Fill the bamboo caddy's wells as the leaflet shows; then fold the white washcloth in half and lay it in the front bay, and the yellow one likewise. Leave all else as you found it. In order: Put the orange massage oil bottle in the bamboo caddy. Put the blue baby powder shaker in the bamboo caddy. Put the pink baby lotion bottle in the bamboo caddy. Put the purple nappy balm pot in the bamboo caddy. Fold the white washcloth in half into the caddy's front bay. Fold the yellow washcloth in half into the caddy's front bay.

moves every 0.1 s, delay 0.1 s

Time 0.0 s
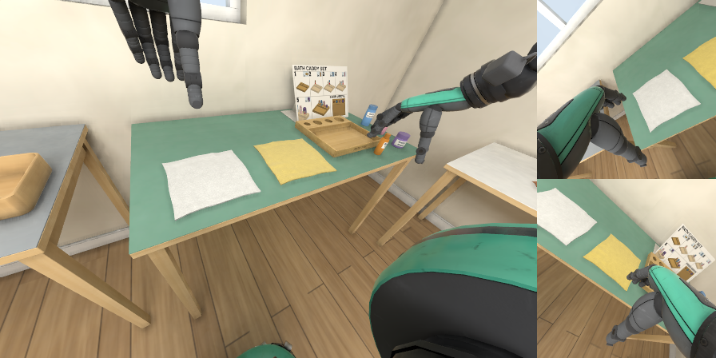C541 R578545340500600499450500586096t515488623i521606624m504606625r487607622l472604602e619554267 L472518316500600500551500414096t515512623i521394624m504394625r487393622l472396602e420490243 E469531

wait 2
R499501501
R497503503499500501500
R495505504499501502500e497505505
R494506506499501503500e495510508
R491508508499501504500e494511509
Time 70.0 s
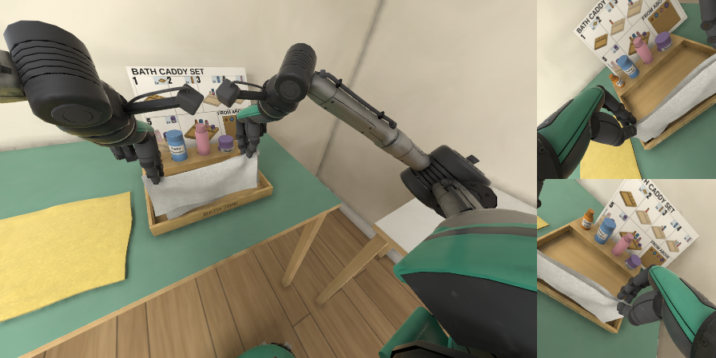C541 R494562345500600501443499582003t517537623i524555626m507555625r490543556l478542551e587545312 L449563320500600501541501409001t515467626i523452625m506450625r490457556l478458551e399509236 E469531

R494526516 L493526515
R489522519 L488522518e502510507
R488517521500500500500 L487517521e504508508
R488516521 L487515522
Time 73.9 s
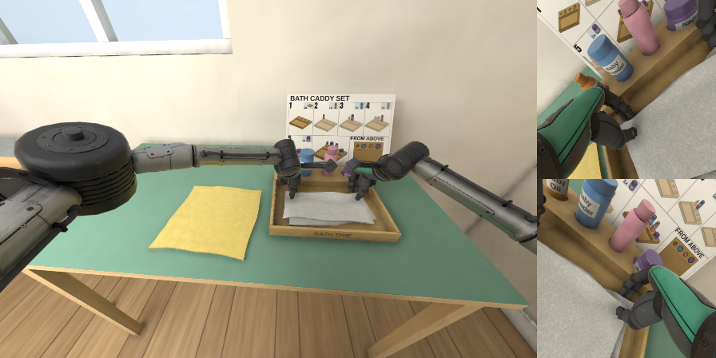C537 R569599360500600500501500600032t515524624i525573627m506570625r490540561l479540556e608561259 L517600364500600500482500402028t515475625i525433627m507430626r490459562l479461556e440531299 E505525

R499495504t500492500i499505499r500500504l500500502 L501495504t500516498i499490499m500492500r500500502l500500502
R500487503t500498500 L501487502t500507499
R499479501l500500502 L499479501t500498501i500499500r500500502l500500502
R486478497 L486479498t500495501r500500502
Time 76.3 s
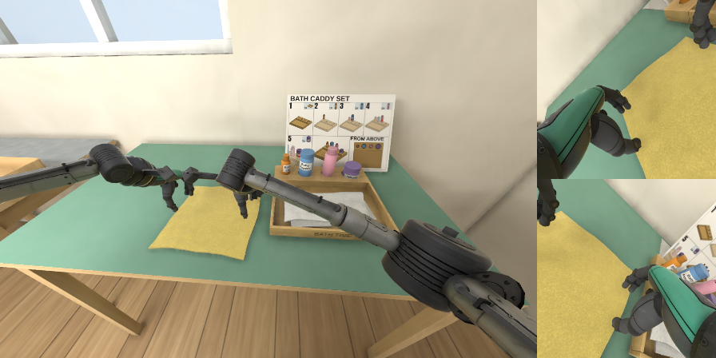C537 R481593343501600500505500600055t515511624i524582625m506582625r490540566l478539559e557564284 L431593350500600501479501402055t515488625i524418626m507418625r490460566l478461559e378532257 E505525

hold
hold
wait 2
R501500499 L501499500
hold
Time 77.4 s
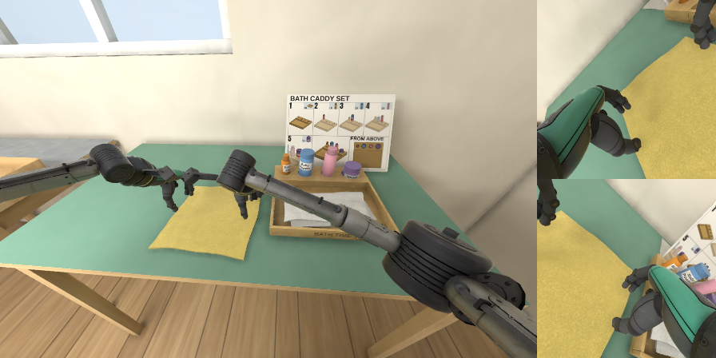C537 R481594342500600500505500600055t515511624i524582625m506582625r490540566l478539559e558564284 L430594349500600500478500402055t515488625i524418626m507418625r490460566l478461559e378532257 E505525

R499511496 L498514496
R500511497 L499512497
R500510498 L499511498e499499499
R500509499 L499510499e501498502
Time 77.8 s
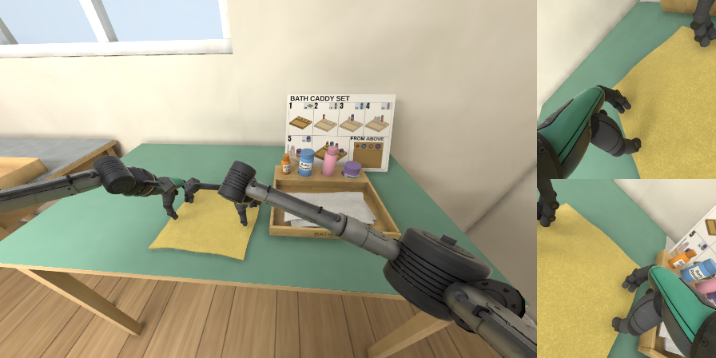C537 R481600341500600499504501600055t515511624i524582625m506582625r490540566l478539559e558567282 L429600348500600499478499402055t515488625i524418626m507418625r490460566l478461559e377534256 E505525

R500509499 L500508500
L500505500
L500503500
R500503500
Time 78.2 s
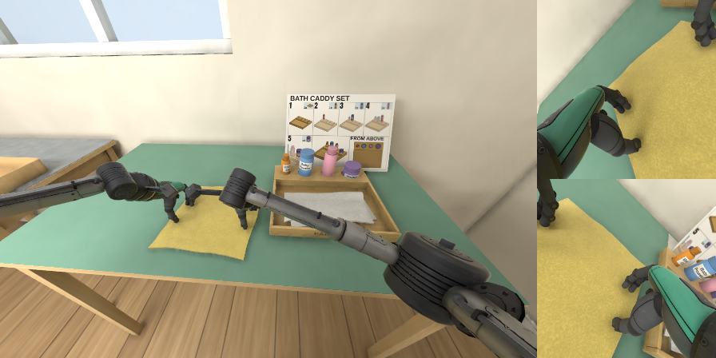C537 R480602340500600500504500600055t515512624i524582625m506582625r490540566l478539559e558568282 L429603348500600500478500402055t515488625i523419626m506418625r490460566l478461559e377533257 E505525

hold
Rt500503500i500497500m500498501 Lt500498500i500503500m500503500
Rt500505500i500495500m500495501 Lt500496500i500505500m500505500
hold
Rt500505500i500495500m500495500 Li500505500m500505500
Rt500505500i500495500m500494500 Lt500495500i500505500m500505500
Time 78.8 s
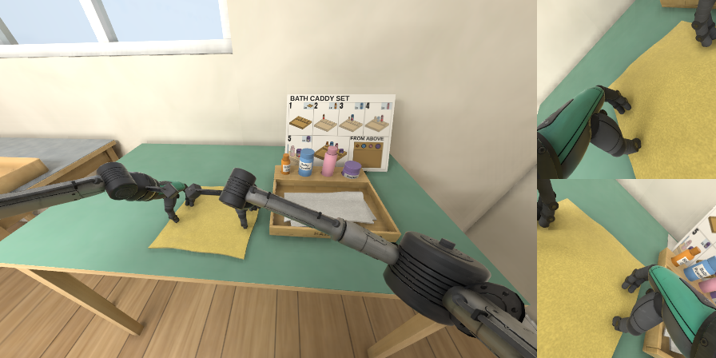C537 R480602341500600500504500600051t515514624i524579625m506581626r490540566l478539559e558568282 L429603348500600500478500402053t515489625i523421626m506420625r490460566l478461559e377533257 E505525

Ri500495500m500499500 Li500506500m500505500
Rt500504500i500495500 Li500506500m500505500
Rt500505500i500494500 Lt500495500i500507500m500506500
Ri500494500 Li500507500
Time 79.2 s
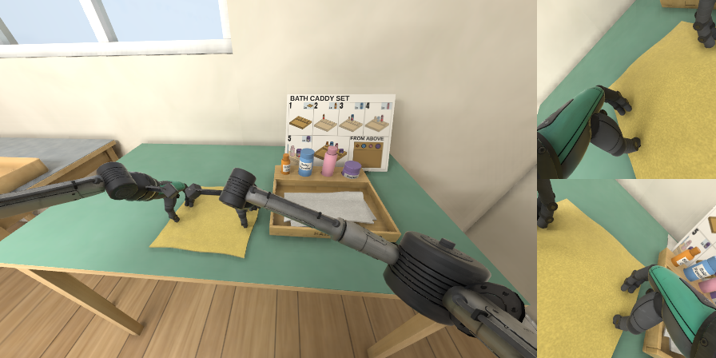C537 R480602341500600500504500600046t515516625i524574626m507580626r490540566l478539559e558568282 L429603348500600500478500402048t515487625i524424626m507423626r490460566l478461559e377533257 E505525

Rt500505500i500494500 Lt500495499i500508499m500506499
Rt500506500i500493500 Lt500495499i500509499m500506499
Ri500493500m500499500 Lt500494500i500509499m500506500
Rt500506499i500492499 Lm500505500
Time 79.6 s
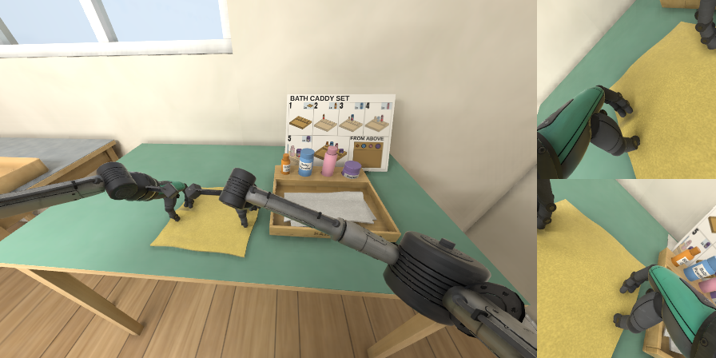C537 R480602341500600500504500600042t515518625i524569626m507581626r490540566l478539559e558568282 L429603348500600500478500402040t515484624i524429626m507428625r490460566l478461559e377533257 E505525

Rt500507499i499491499 Lt500495500i500507499m500505500
Ri499491499 Lt500494500i500507500m499506500
Ri499492499 Lt500493500i499507500m499506500
Rt500504500i499497499 Li499507499m499507499
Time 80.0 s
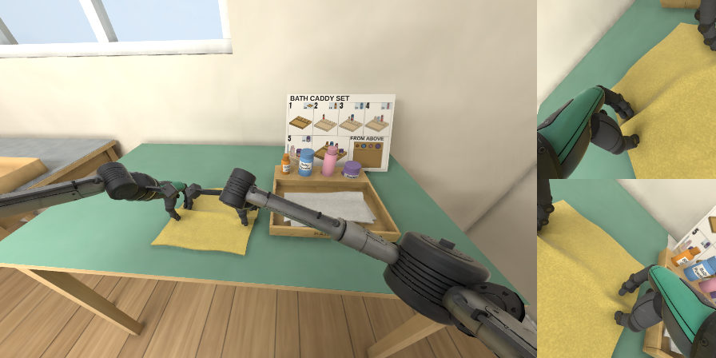C537 R480602341500600500504500600034t515523624i524563626m507580625r490540566l478539559e558568282 L429603348500600500478500402032t515481625i524435626m507432626r490460566l478461559e377533257 E505525

Rt500504500 Lt500493500i499509499m500507499
Rt500504500 Lt500492499i500509499m500507499
Rt500505500 Lt500491499i500508499m500506499
Rt500506500 Lt500492500i500503499m500506500
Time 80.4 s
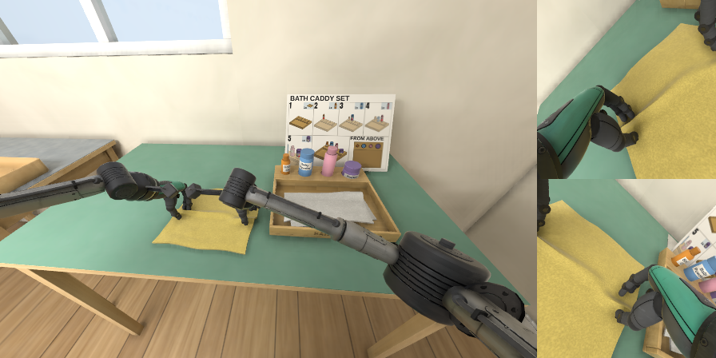C537 R480602341500600500504500600031t515525625i524563626m506580625r490540566l478539559e558568282 L429603348500600500478500402021t515476625i524440627m506438626r490460566l478461559e377533257 E505525

Lt500493500i499501499m500505500
Rt500507499 Lt500492500m500506500
Rt501509497i499494498m500496499 Lt500490499m500504499
Rt502519494i499488496m500491498r500500498l501500498 Lt501485496i499508498m499507497r500500499l501500499
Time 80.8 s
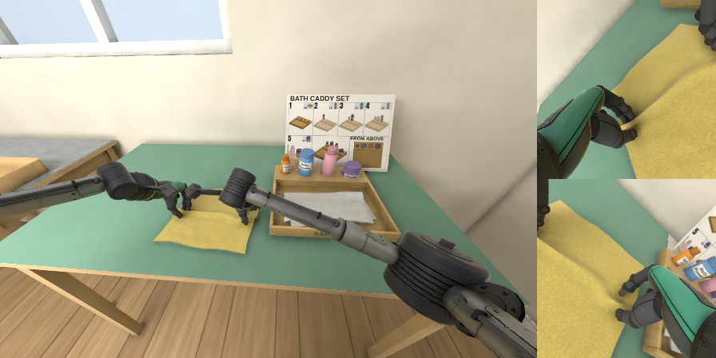C537 R480602341500600500504500600030t515527625i524563626m506581625r490540566l478539559e558568282 L429603348500600500478500402014t515471626i524442626m507442627r490460566l478461559e377533257 E505525

Rt503527490i498484495m499486497r500500497 Lt502474491i498514496m499513494r500500497l501500497
Rt502523491i498486495m499487497l501501497 Lt503467486i497518494m499517492
Rr500500497 Lr500500497l501500497
Rt502519492i498488496m500493499r500500497l501500498 Lt502471487r500500497l501499498
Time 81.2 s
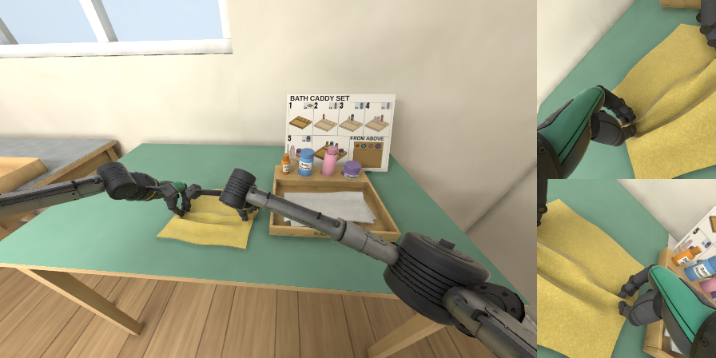C537 R480603340500600500504500600008t516540622i524556624m506571623r490540563l479539557e558568282 L429603348500600500478500402003t516465625i525447625m508446625r490460564l479461557e377533257 E505525

Rr500500497l500500498 Lt501470487i494513494l501499498
Rt502520491i497487495m500494499r500500497l500500498 Lm496514493r500500497l500500498
R500501500t501519492i497487495l500500498 L500502499t501471488l500500498
R500496500t501517493i497488496m500495499r500501497l500501498 L499497499t501474490i498513495m496512494r500499497l500500498
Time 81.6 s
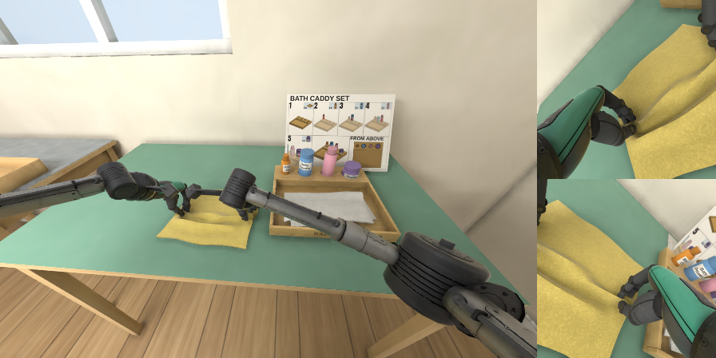C537 R480602341500600500504500600006t517541622i524555625m506568623r490540560l479540554e558568282 L429603348500600500478500402002t516464624i523447626m509447625r490460561l479460554e377533257 E505525

R500490500500500500500t501516494m500497500l500501498 L498491499t501476490l500499498
R500484500t501515494i497488496 L498486499t501477491i498512495m496511494r500499498
R500480499r500501499l500501499 L499481499t501478492i496511496m498511495r499499498
R501474499t500515494l500501499e500487505 L499474500t501479492l500499499
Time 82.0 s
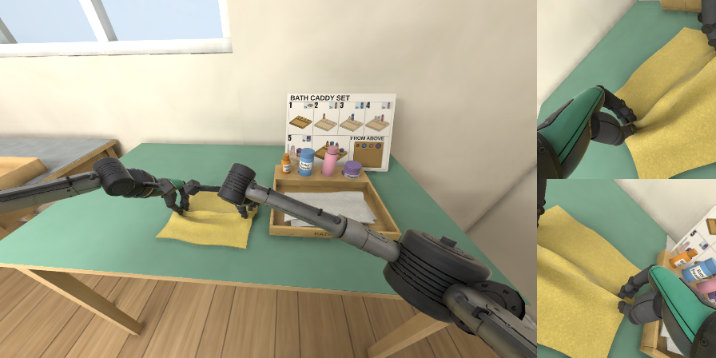C537 R480599340500600500504500600006t517540623i524555626m506567623r490541557l478541552e558567282 L429600347500600499478499402001t516464625i525448626m507447626r490459558l479460552e377533255 E505525

R501468500t500514495i497489496r499501499e499484507 L499467500i497511496r500499499
R501458501r499501499e497481508 L499457500r500498499
R500450500e495476509 L499450500
R500446500r500501499e498463510 L500447500
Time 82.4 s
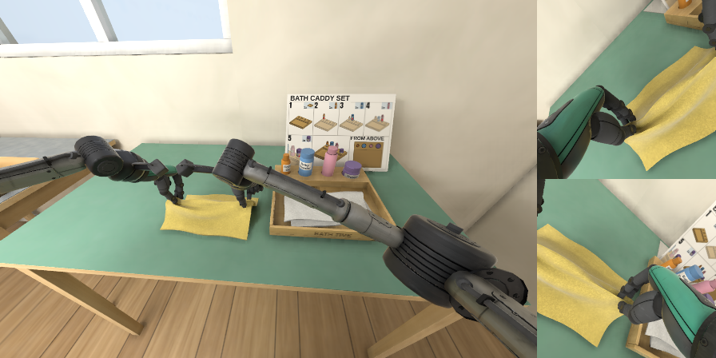C537 R481585340500600500504500600006t516540623i524555626m506567624r490542556l478542551e557561285 L429586347500600500478500402002t516464625i523448626m507448626r490458556l478459551e376531253 E505525

R501450500500500500500e503455510 L500450500t501479493
R501461500e504459507 L500461500
R501474500e503471504 L500474500
R500486501e502484501 L499486501
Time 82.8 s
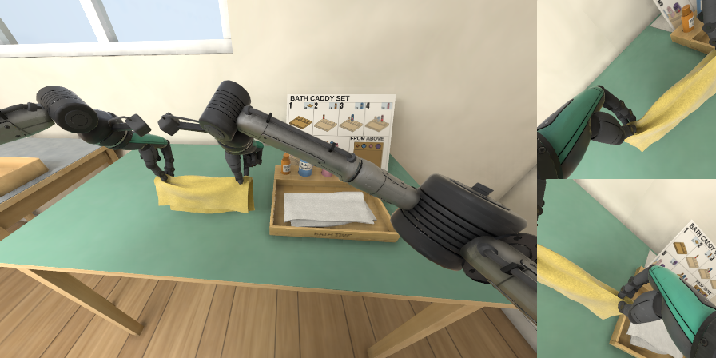C537 R481565340500600500504500600006t516540623i524555626m506567624r490543556l478542551e557545289 L429566347500600500478500402002t516464625i524448626m507447626r490457556l478459551e377527254 E505525

Lt501479492
hold
hold
hold
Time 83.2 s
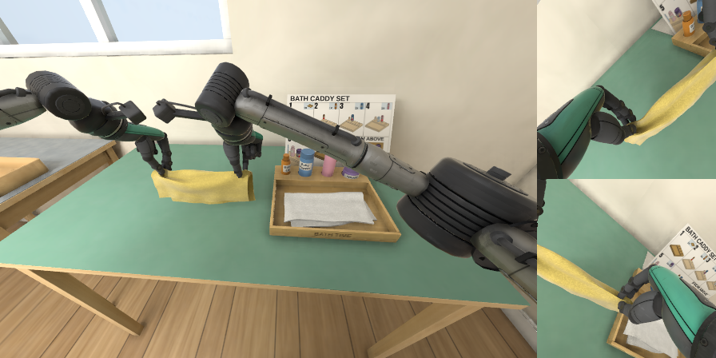C537 R480562340500600500504500600006t516540623i524555626m506567624r490543556l478542551e558540289 L429563347500600499478500402002t516464625i524448626m507447626r490457556l478459551e377526254 E505525

R501500500
hold
hold
hold
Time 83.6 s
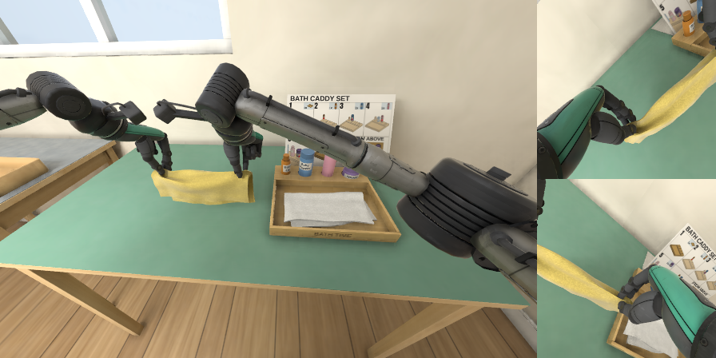C537 R481562340500600500504500600006t516540623i524555626m506567624r490543556l478542551e558541289 L429563347500600499478500402002t516464625i524448626m507447626r490457556l478459551e377526254 E505525

hold
hold
hold
hold
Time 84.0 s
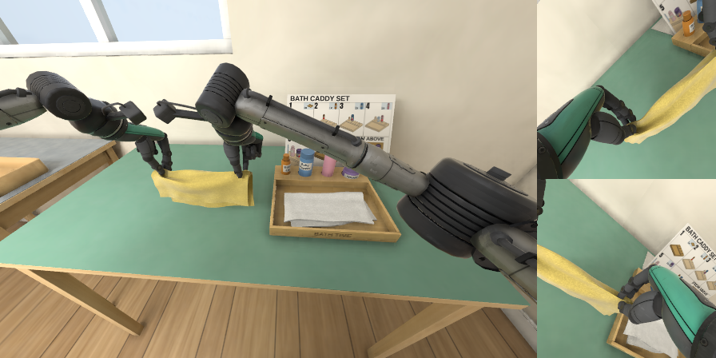C537 R481562340500600500504500600006t516540623i524555626m506567624r490543556l478542551e558541289 L429563347500600499478500402002t516464625i524448626m507447626r490457556l478459551e377526254 E505525

hold
hold
hold
hold
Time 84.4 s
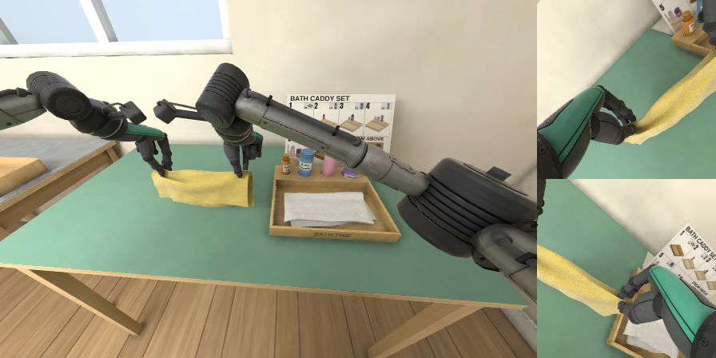C537 R481562340500600500504500600006t516540623i524555626m506567624r490543556l478542551e558541289 L429563347500600499478500402002t516464625i524448626m507447626r490457556l478459551e377526254 E505525

hold
hold
hold
hold
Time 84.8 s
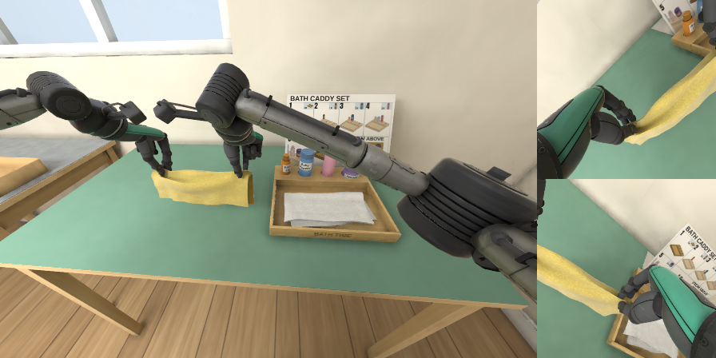C537 R481562340500600500504500600006t516540623i524555626m506567624r490543556l478542551e558541289 L429563347500600499478500402002t516464625i524448626m507447626r490457556l478459551e377526254 E505525

hold
hold
hold
hold
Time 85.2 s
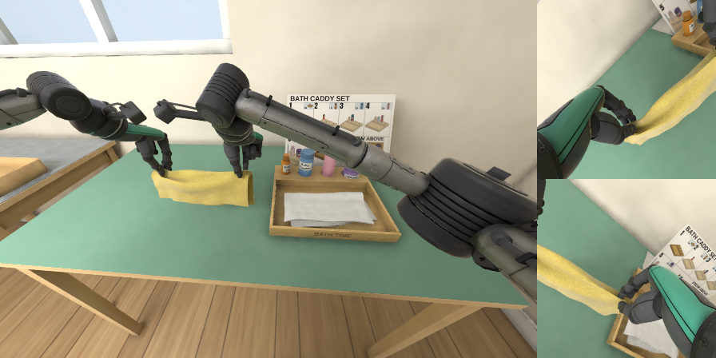C537 R481562340500600500504500600006t516540623i524555626m506567624r490543556l478542551e558541289 L429563347500600499478500402002t516464625i524448626m507447626r490457556l478459551e377526254 E505525

hold
hold
hold
hold
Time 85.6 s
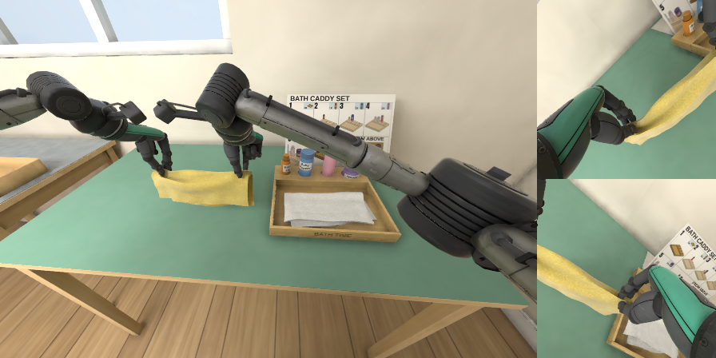C537 R481562340500600500504500600006t516540623i524555626m506567624r490543556l478542551e558541289 L429563347500600499478500402002t516464625i524448626m507447626r490457556l478459551e377526254 E505525

hold
hold
hold
hold
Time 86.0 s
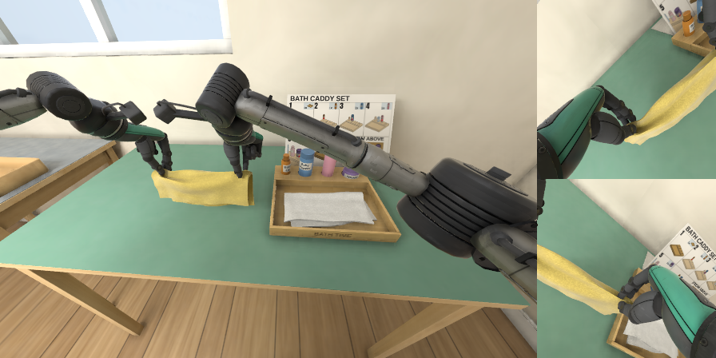C537 R481562340500600500504500600006t516540623i524555626m506567624r490543556l478542551e558541289 L429563347500600499478500402002t516464625i524448626m507447626r490457556l478459551e377526254 E505525

R508500498e510496500 L507500498
R516499496e520492499 L515500496
R526499495e528496497 L525499493
R534500493500499500500e534502494 L533499491
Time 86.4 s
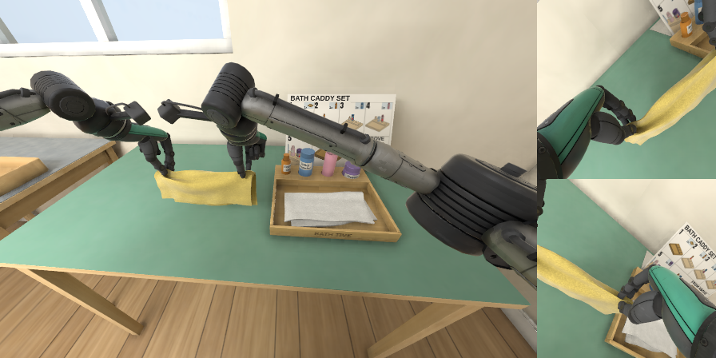C537 R484562340500600500504500600006t516540623i524555626m506567624r490543556l478542551e562539289 L432563347500600499478499402002t516464625i524448626m507447626r490457556l478459551e378526255 E505525

R543500491e541506491 L541500490500499500500
R548500490e545507487 L548500489
R552501490499499500500e546507483 L551501488500499500500
R553500490e546506479 L552500487500499500500
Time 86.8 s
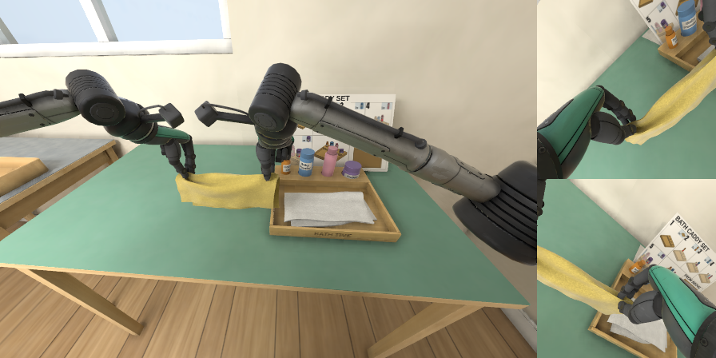C537 R500562336499600500503500600006t516540623i524555626m506567624r490543556l478542551e578541285 L449563343500600499479500402002t516464625i524448626m507447626r490457556l478459551e381522262 E505525

R553500489e545505476 L552500486500499500500
R552500489500499499500e544504472 L551500486
R552500489 L551500487500499500500
R553500489499499499500 L552500487e534485527
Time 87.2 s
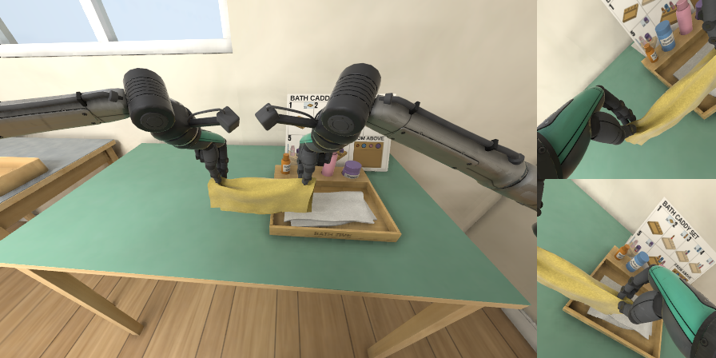C537 R522562332499600500502500600006t516540623i524555626m506567624r490543556l478542551e597543275 L470563338500600500480500402002t516464625i524448626m507447626r490457556l478459551e391516272 E505525

R553500489499499500500 L552501487500499500500e537484525
R553500490500499500500 L552500487e539485523
R553500490 L551501487500499500500e543488522
R551500490499499499500e526499457 L550501488500499500500e544491519
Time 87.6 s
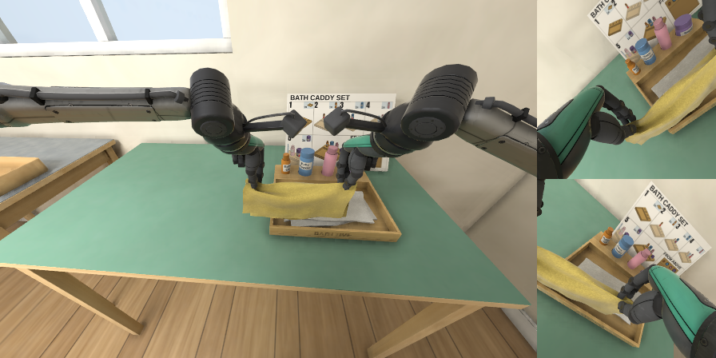C537 R544562327499600500500500600006t516540623i524555626m506567624r490543556l478542551e613544259 L492563332500600500482500402002t516464625i524448626m507447626r490457556l478459551e406510283 E505525

R546504492 L545505491500499500500e541496517
R539510498500499500500 L537510496e535499513
R524518506 L523519505e524505510
R511524514 L510525513
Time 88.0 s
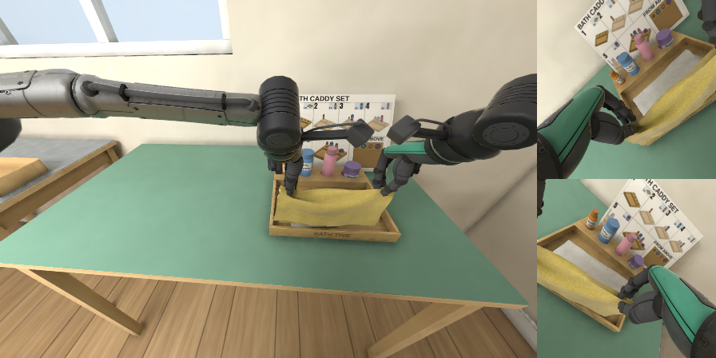C537 R563565325499600500499500600006t516540623i524555626m506567624r490543556l478542551e622543243 L511565329500600499483499401002t516464625i524448626m507447626r490457556l478459551e423508290 E505525

R504525520 L502525519
R503520523500500499500 L501520523
R503517524 L501517524
R503516525 L502516524
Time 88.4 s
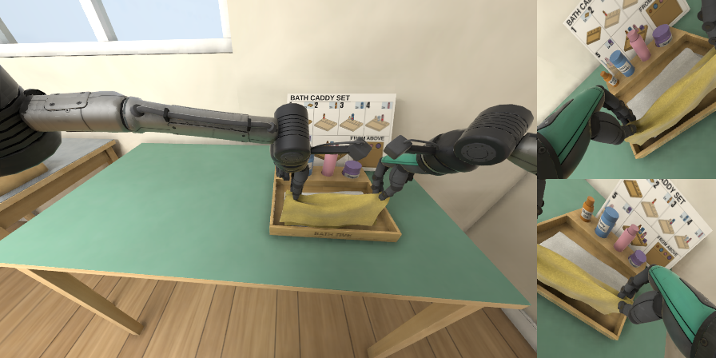C537 R566574332499600499498501600006t516540623i524555626m506567624r490543556l478542551e621546243 L515575336500600499483499401002t516464625i524448626m507447626r490457556l478459551e428512293 E505525

R503517524 L501517524e508511505
R503519524 L501519524e508509504
R502520522 L500520522
R502520521 L501520521
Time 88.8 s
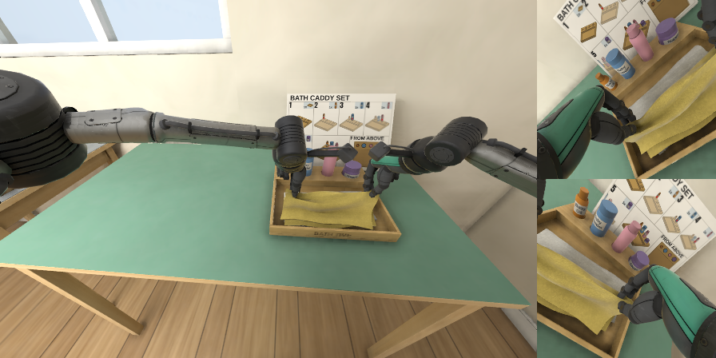C537 R567581342500600499498501600006t516540623i524555626m506567624r490543556l478542551e618550250 L516582346500600499483499401002t516464625i524448626m507447626r490457556l478459551e432517296 E505525

R502519519 L501520519
R502518517 L500518517
R502518515 L500517515
R502517515 L500517514
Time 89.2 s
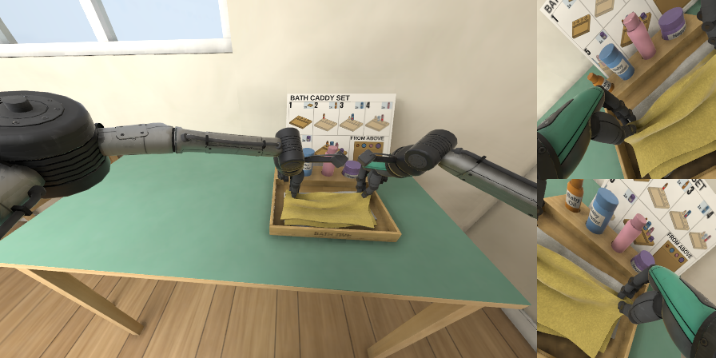C537 R568589350500600499498501600006t516540623i524555626m506567624r490543556l478542551e614553254 L516590354500600499483499401002t516464625i524448626m507447626r490457556l478459551e436522297 E505525

R502515514e494502507 L500515513
R501513511 L500512511
R501507506 L499507506
L499504502
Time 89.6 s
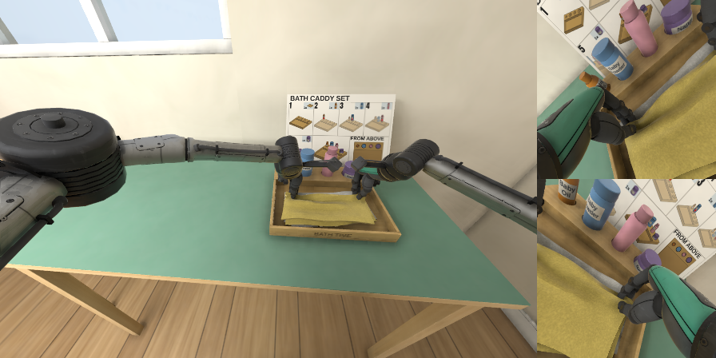C537 R568596356500600500498500600006t516540623i524555626m506567624r490543556l478542551e612555257 L517597360500600499483499401002t516464625i524448626m507447626r490457556l478459551e439527298 E505525

hold
hold
R501500502i498489496 L499501502
R501500503t500506497i499495498m500499500r500499502l500499501 L499501503t500487495i499504498m499503497r500501502l500500501
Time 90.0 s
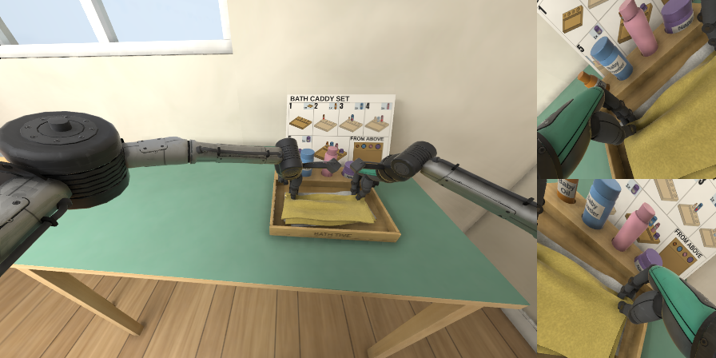C537 R568597356500600500498500600006t516540623i524555626m506567624r490543556l478542551e612556257 L517597360500600500483500401002t516464625i524448626m507447626r490457556l478459551e439527299 E505525

R501499505t499492500i500507500m500502501r500498506l501499503 L499501504t499502498i500491500m499490499r500501504l501502506
R500499506t498483501i500516500m500505502l501497506 L499500505t499512499i500483500m499482499r500503507l501502505
R500497506t499482501i499517499l501498507 L499498506t499515500i500482500m500483500r500502507l501502506
R500494505t499486501r500500502 L500495505t499515500i500487499m500489500r500501505
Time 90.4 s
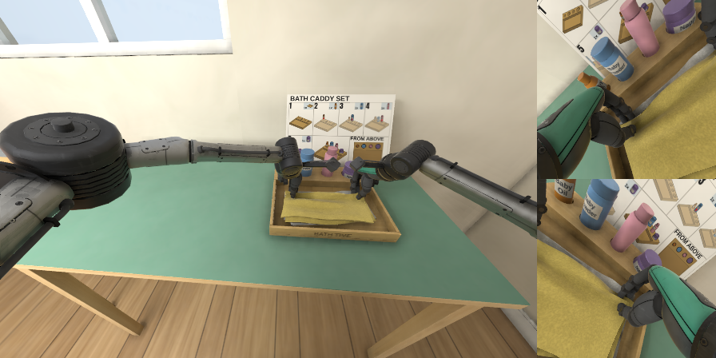C537 R569597358500600500498500600017t516533623i524561626m506569625r490541561l479540554e611556258 L517597362500600499483499401013t516467624i524440626m506438625r490459560l479460555e440528299 E505525

R500486503t500494500i500504500m500501500r500500502 L500486502t499509500i500495499m500496500r500500502l500500503e500492499
R499477499t500499500r500500502 L500476499t500502500r500500502e498486498
R498466491t500501500r500500502l500500501 L499466491t500498500e492481496
R498460482r500500502 L498460481m500501500e488478495
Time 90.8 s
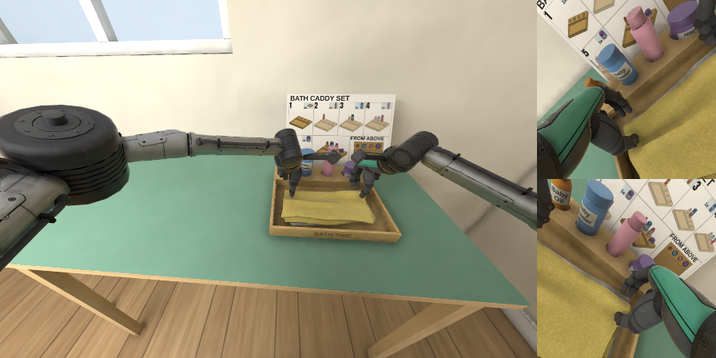C537 R569591359500600500498500600036t515521624i524572625m506572625r490541563l479539559e610554259 L517592363500600500483500401038t515481624i524428625m506428625r490460565l479461559e440525298 E505525

R498457474 L498457473e485476493
R497460469 L497460469e485477492
R497461470r500499501 L497461469e486478492
R497465472 L497465471e488481491
